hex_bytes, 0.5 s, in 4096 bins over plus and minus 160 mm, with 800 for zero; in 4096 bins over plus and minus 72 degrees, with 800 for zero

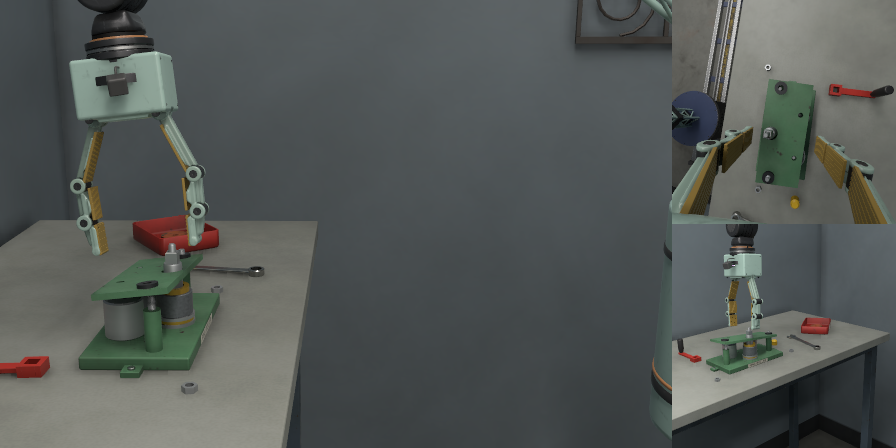R -259 300 1111, 11 99 -12, -99 11 2, 118. Base. Camera 440, 0 25 97, 100 0 0

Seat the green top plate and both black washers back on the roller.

7FE7F888C800800800541800800800
